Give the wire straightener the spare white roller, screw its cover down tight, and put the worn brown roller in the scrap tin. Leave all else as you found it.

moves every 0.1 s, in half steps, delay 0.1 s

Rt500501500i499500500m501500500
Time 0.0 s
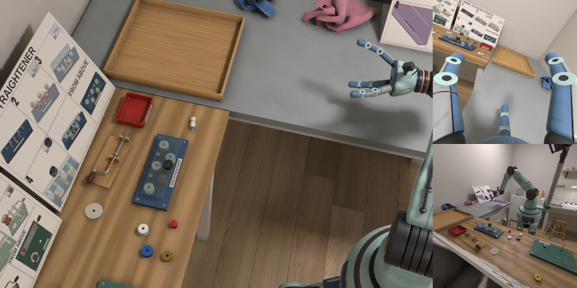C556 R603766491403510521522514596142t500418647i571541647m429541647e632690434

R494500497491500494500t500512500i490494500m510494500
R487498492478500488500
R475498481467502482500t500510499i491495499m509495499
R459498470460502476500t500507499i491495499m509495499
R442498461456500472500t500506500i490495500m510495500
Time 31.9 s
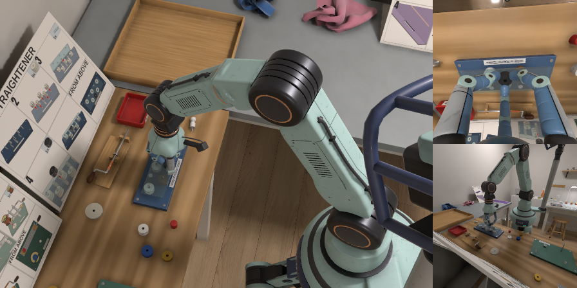C556 R480795437500600500435500424019t500483646i515509646m485508647e535674402

R500498500500390500500
R500498500500390500500
R500498500502390500500
R500500500502388500500
R502498500500398500500
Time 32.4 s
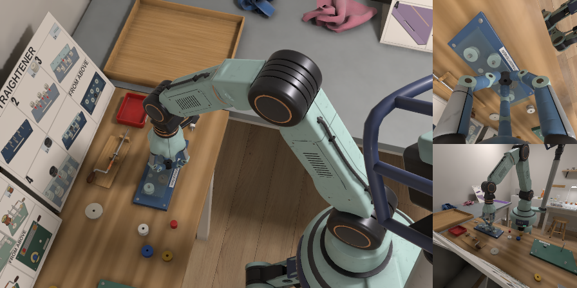C556 R480795437500600500533500406019t500483646i516509646m486508647e535674402

R502498500500436500500
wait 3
Rt500505498i493496497m508497497
Rt500499500i499500500m501500500
Rt500498500i502501500m498501500
R500500500500508500500t500496500i504502500m497502500
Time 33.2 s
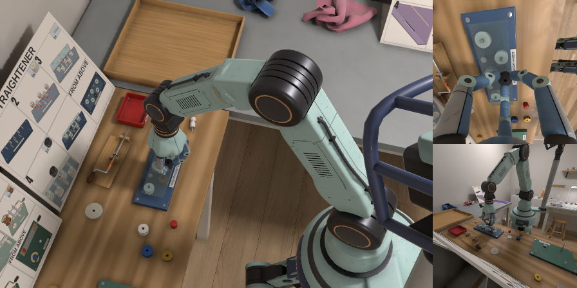C556 R480795437500600500566500425021t500481646i516510647m484509647e535674402

R500500500500542500500t500494500i505503500m494504499
R500500500500580500500i504502500
R500500500500598500500t500497500
R500500500500598500500m499501500
R500500500498600500500
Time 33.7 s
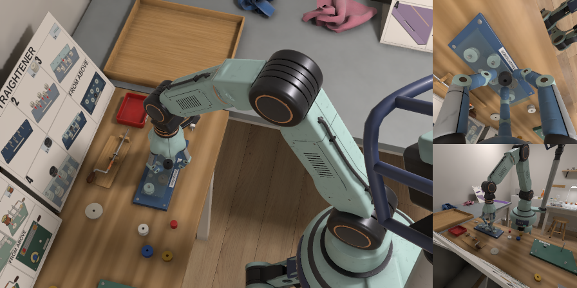C556 R480795437500600500512500401033t500475646i521512647m478513646e535674401

R500500500498600500500
R500500500500600500500
R500500500500600500500
R500500500498600500500
R500500500498600502500
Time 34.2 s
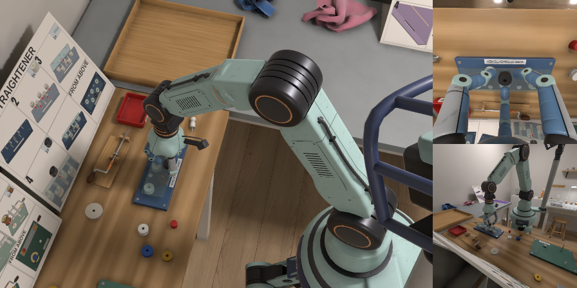C556 R480795437500600500427500432033t500475646i521512647m479513647e535674401

R500500500500600500500
R500500500500600500500
R500500500500600500500
R500500500500600500500
R500500500498600502500
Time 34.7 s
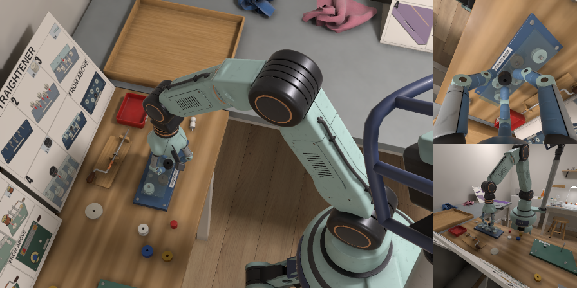C556 R480795437500600500402500520033t500475646i521512647m479513647e535674401

R500500500498598502500
R500500500500600500500
R500500500500594500500
R500500500500558500500
hold
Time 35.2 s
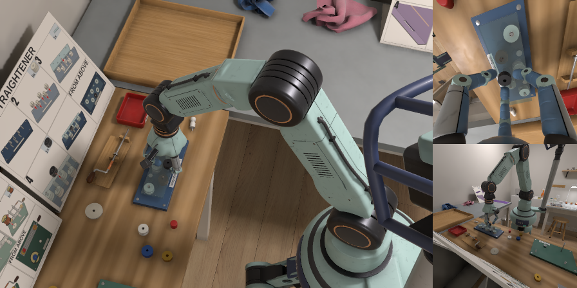C556 R480795437500600500454500589033t500475646i521512647m479513647e535674401

R500500500500502500500
hold
Rt500505500i496498500m504497500
R500502498
Rt500505500i496498500m504497500
Rt500505500i496497500m504498500
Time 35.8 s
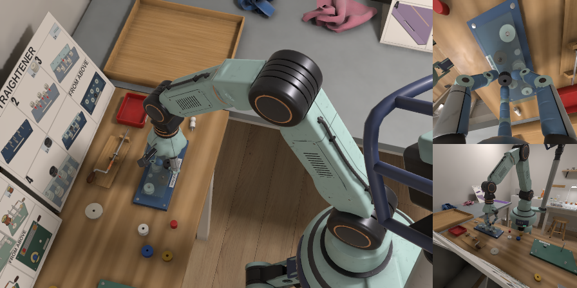C556 R480795437500600500457500590025t500480646i518510647m482510647e535674401

R500500500500492500500t500505500i496497500m504498500
R500500500500458500500t500505500i495497500m505498500
R500500500500420500500t500502499i496498498m504498498
R500500500500404500500t500506497i491495495m510495495
R500500502500402500500t500510494i487492491m515492491
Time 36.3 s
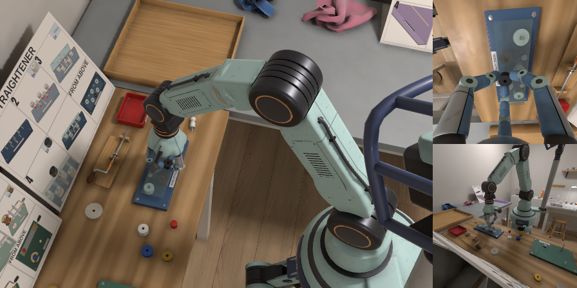C556 R480795437500600500424500566020t500482647i515509647m483509647e535674401

R500500502502400500500
R500500500502400500500t500510495i488493493
R500498500500400500500m513494493
R500498500500400498500
R498498500502400500500
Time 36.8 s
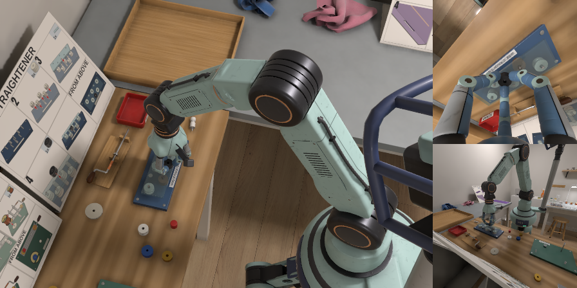C556 R480795437500600500403500477019t500483646i515508646m484508646e535674402

R498498500502400500500
R500498500500400500500
R498498500500400500500
R498498500502400500500
R498498500502400500500
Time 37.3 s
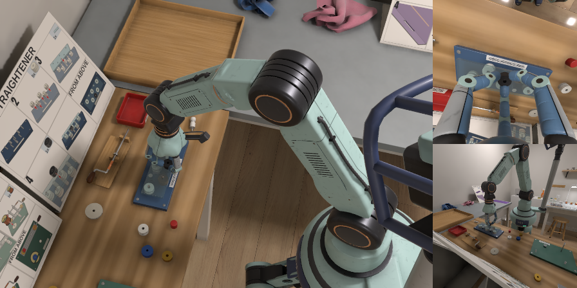C556 R480795437500600500462500407019t500483646i515508646m484508646e535674402

R498498500500400500500
R500498500500400500500
R500498498502400500500
R500500498502408500500
R500498500500444498500i487495494m512492493
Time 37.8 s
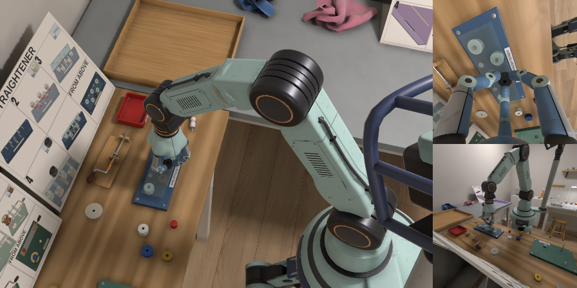C556 R480795437500600500553500415019t500483646i515507646m485509646e535674401

R500496500500480500500
R500496498500496500500
R500498498
hold
hold
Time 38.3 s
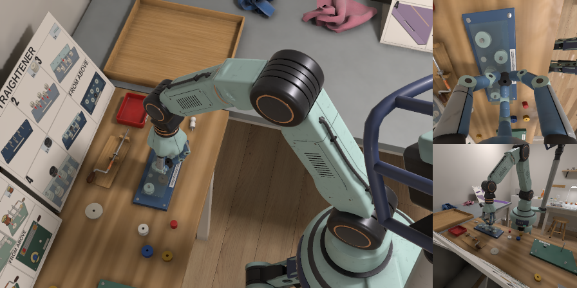C556 R480794437500600500567500425019t500483646i515508646m484508646e536674401

R500488500
R497476495500504500500
R482470476500516500500
R466472455500530500500
R451482434500542500500
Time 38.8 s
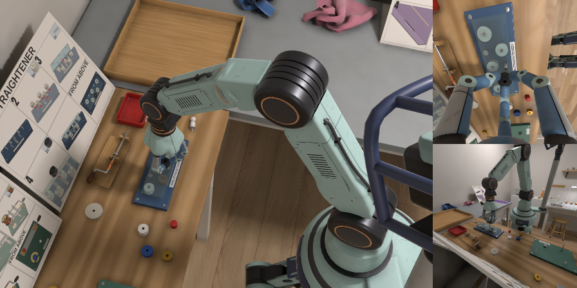C556 R478789434500600500560500420019t500483646i515508646m484508646e537673399

R443494422498550502500
R438500415498554502500
R438500415498556500500
R438500415498556500500
R438500417498556502500
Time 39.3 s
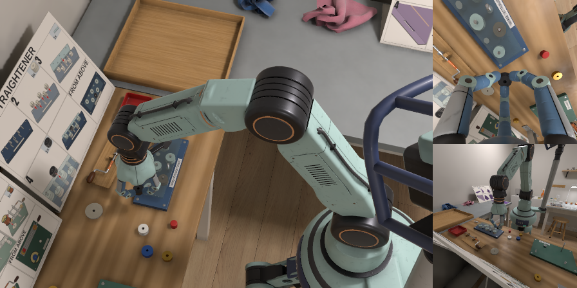C556 R462788412500600500515500401019t500483646i515508646m484508646e532675392

R440500418500556502500
R440502418500556502500
R441514422498552502500
R444530427498548500500
R458550443498538500500
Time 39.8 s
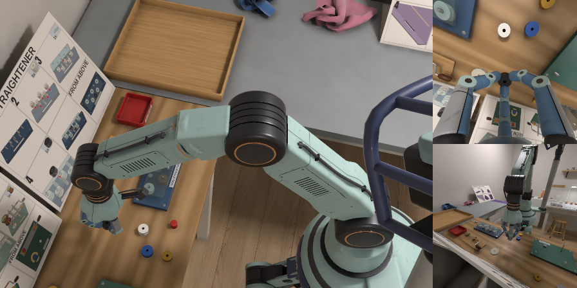C556 R446790389500600501465501406019t500483646i515508646m484508646e522682385

R472564462498526502500
R487560481
R495548493500504502500
R498534500
R500522500
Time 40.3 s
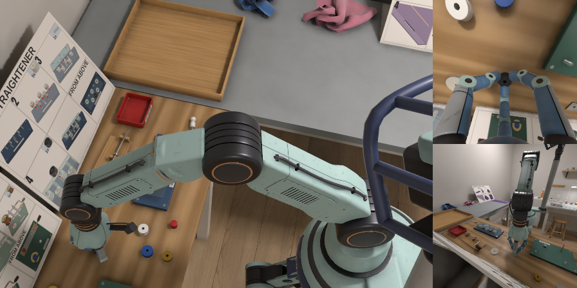C556 R440805382500600500449500414019t500483646i515508646m484508646e512692381

hold
R500502500
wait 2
Rt500508496i491496496m510494495
Rt500503499i497499499m504498499
Rt500499500i501500500m499500500
R500498500t500497500i503501500m497501500
R500492500t500495500i504502500m496502500
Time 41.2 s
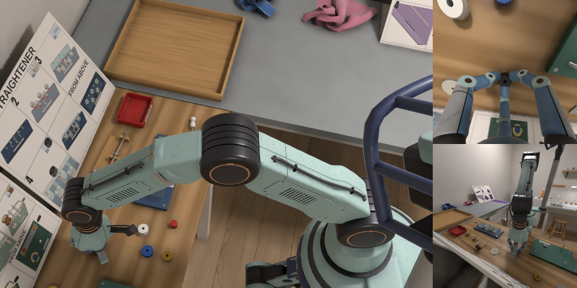C556 R440806382500600500450500414020t500482646i516509646m483509647e512693381

R502480500t500482500i515509500m485509500
R502458502500502500500t500472500i524514500m477514500
R505442507500504500500t500469500i527516500m474516500
R514440523500514500500t500480500
R525448543500528500500
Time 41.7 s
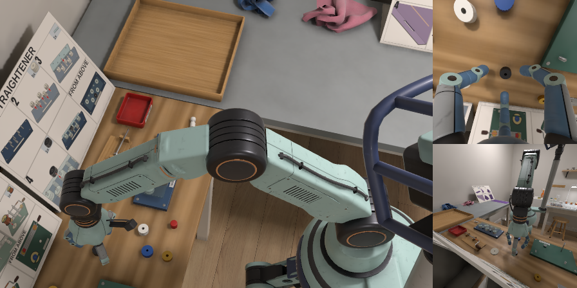C556 R441798382500600500448500414072t500454647i537521647m462521647e515689382

R535468561498540500500
R543486575498546500500
R546496580500550500500
R548500582500552498500
R548502580500550498500
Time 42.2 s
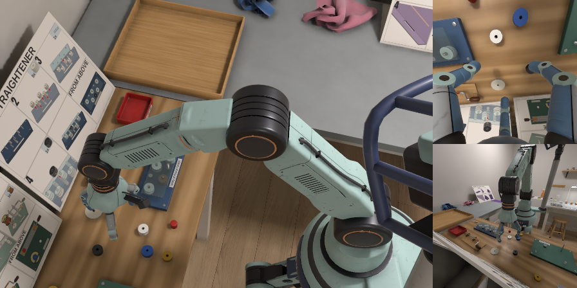C556 R451790399499600500420499440093t500445647i547527646m452527647e524680388

R546500580500550498500
R546500580500550500500
R546500580500550500500
R548500580500552498500
R547502578500550498500
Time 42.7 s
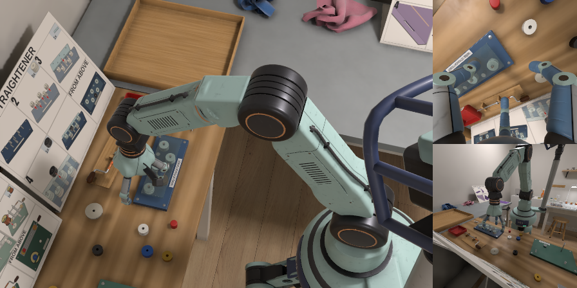C556 R463790422499600499401499484094t500445647i547527646m452527647e530677396

R540514570502544500500
R532528557502536500500
R520536534500522498500
R508534514
R502526502
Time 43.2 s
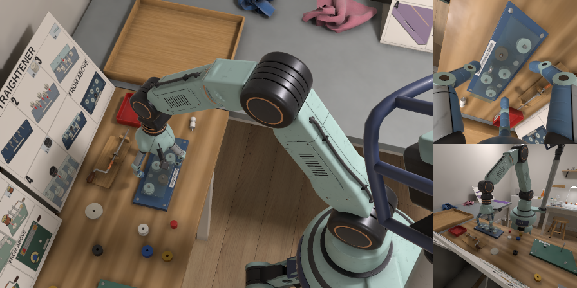C556 R473795439500600500402500521094t500445647i547527646m452527647e531678403

R500520500
R500510500
hold
hold
Rt500505500i495497500m504498500
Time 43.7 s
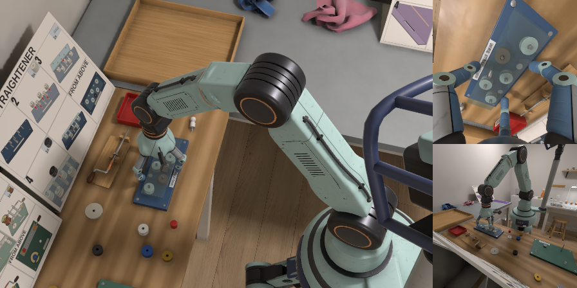C556 R473800439500600500402500521094t500445647i547527646m452527647e529679404

hold
Rt500505500m504498500
Rt500505500i495497500m504498500
Rt500505500m504498500
Rt500501500i496498500m504498500
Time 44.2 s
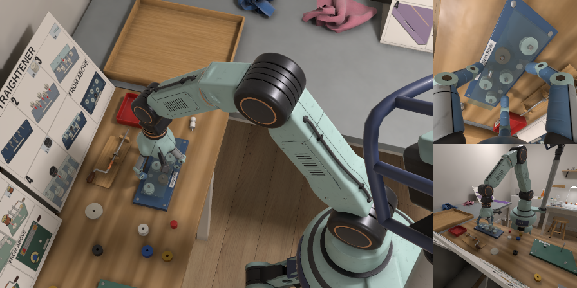C556 R473800439500600500402500521081t500451647i542524646m457525647e529679404

Rt500499500i496497500m504497500
Ri496497500m504497500
Ri496497500m504497500
Ri496497500m504497500
Ri496497500m501500500
Ri496497500
Rt500503499i498498499m503498499
Rt500506499i493495498m508495498
Rt500510499i489493497m512492497
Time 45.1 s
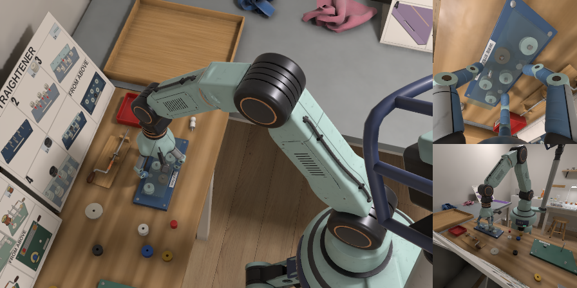C556 R473800439500600500402500521073t500451646i536522646m464521646e529679404

R500500500
Rt500512499i490492498m509493498
R500490500i493492499
R500480500m507492499
R500468500t500511499i494491499m506492499
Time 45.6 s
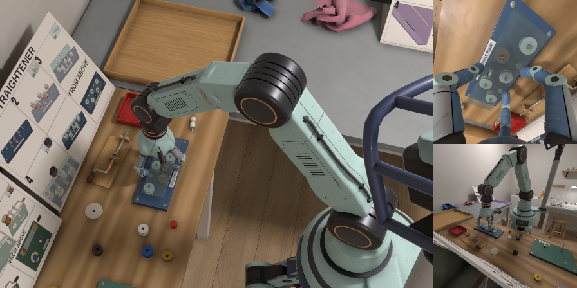C556 R473798439500600500402500521066t500452647i532521646m469520646e530679404

R499460496
R488458479500502500500
R471460458500504500500i495491498m505491498
R457478435500506500500
R446492419500506500500
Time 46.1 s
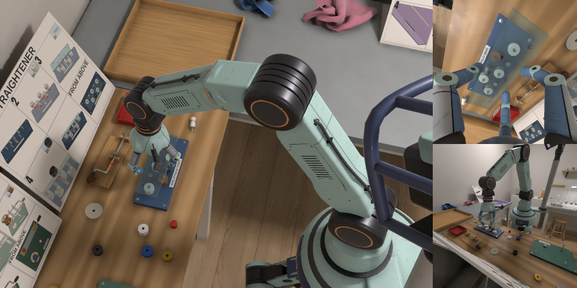C556 R469788432500600500403500523067t500451647i532520646m469520646e533676400

R441498412500508500500
R441500412498508500500
R441500410498506502500i496491498m504491498
R441500412500506502500
R441500412500508500500
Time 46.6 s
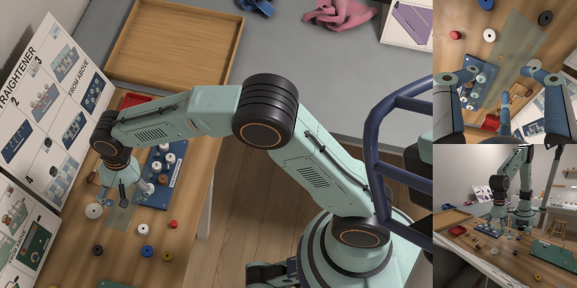C556 R453788408500600501404500529067t500450647i532520646m469519646e527679392

R443502412498508500500
R446512417498506502500i496491498m503492498
R451526426500506502500
R465544447
R480554468498502502500
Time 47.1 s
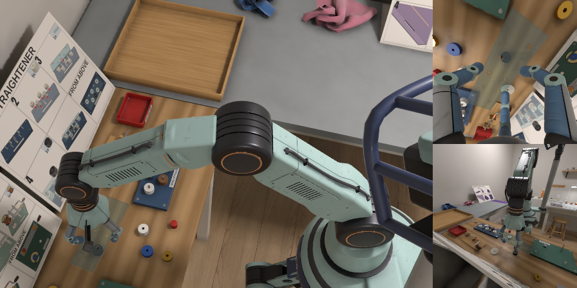C556 R439792386500600501407500536067t500450647i532519646m468519646e517687384

R492544488
R496528497
R500512500
hold
hold
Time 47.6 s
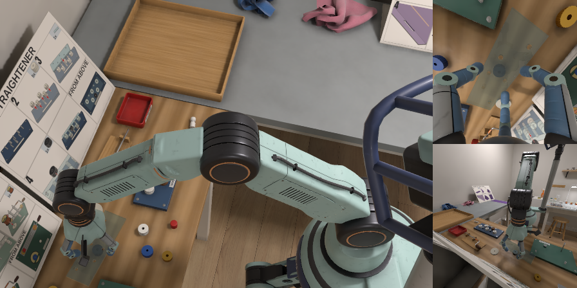C556 R437801383500600500407500536067t500450647i532519646m468519646e512693382

R500506500
R498514502
R498516502498500500500
R498512502
hold
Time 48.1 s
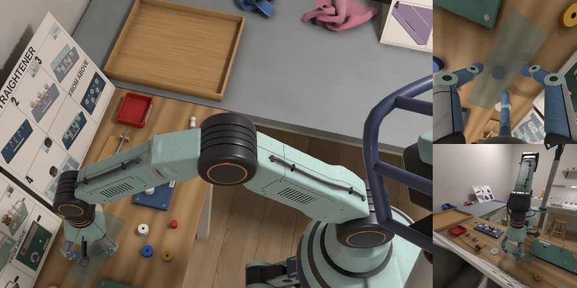C556 R437804383500600499407500536067t500450647i532519646m468519646e511694382

R500502500
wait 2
R500500500t500509499i497494499m502495499
Rt500503500i499498500m501498500
Rt500499500i501501500m499500500
R500498500t500497500i503501500m497501500
R500492500t500495500i505502500m495502500
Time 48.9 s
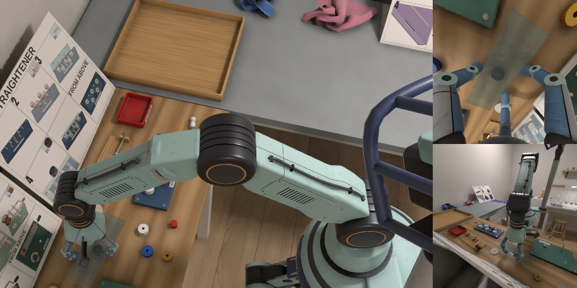C556 R437804383500600499407500536069t500449647i533520647m468519646e511694382

R500482500t500493500i514507500m486507500
R500464500t500495500i511506500m489506500
R502450502t500501500i507504500
R508450510t500505500
R516460515t500505500i501500500
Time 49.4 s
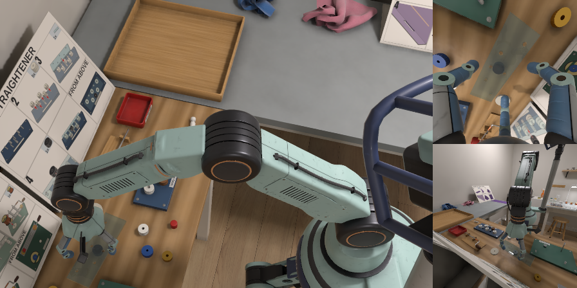C556 R437797383499600499407500536091t500442647i545526647m456526646e513691382

R515474517
R514488515
hold
R502500502
R500500500
